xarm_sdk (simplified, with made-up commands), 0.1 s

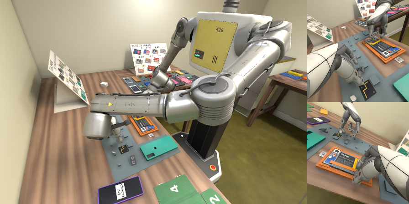R 441 -69 25, 5 22 -98, 100 -9 3, 3, tips 17 37 122, 18 66 124, 7 47 80, -11 43 72. L 614 34 34, -33 1 -94, 15 99 -4, 14, tips 16 -30 122, 18 -73 124, 7 -47 80, -11 -44 72. Base. Camera 744 495 528, -45 -71 -54, -86 50 7
right.set_servo_cartesian([440.6, -69.0, 25.0, 178.3, -12.6, 85.4])
right.set_gripper_position(25)
right.move_thumb(17.5, 37.3, 122.2)
right.move_index(18.5, 66.0, 124.1)
right.move_middle(6.9, 47.0, 79.8)
right.move_ring(-10.7, 43.4, 71.7)
left.set_servo_cartesian([613.9, 34.0, 34.3, -177.4, -19.3, 170.7])
left.set_gripper_position(114)
left.move_thumb(16.3, -29.6, 121.9)
left.move_index(17.7, -72.5, 123.7)
left.move_middle(6.7, -46.8, 80.0)
left.move_ring(-10.8, -43.5, 71.5)
base.move(0.0, 0.0, 0.0)

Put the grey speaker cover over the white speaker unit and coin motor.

right.set_servo_cartesian([440.1, -68.4, 21.9, 178.1, -13.0, 85.0])
right.set_gripper_position(26)
right.move_thumb(17.3, 37.2, 122.9)
right.move_index(19.3, 65.6, 123.9)
right.move_middle(6.8, 47.2, 80.1)
right.move_ring(-10.7, 43.5, 70.9)
left.set_servo_cartesian([614.6, 33.8, 33.7, -177.4, -19.3, 170.7])
left.set_gripper_position(118)
left.move_thumb(16.4, -29.8, 121.9)
left.move_index(17.7, -72.5, 123.5)
left.move_middle(6.6, -46.8, 80.2)
left.move_ring(-10.8, -43.5, 71.6)
base.move(0.3, -0.2, 0.1)
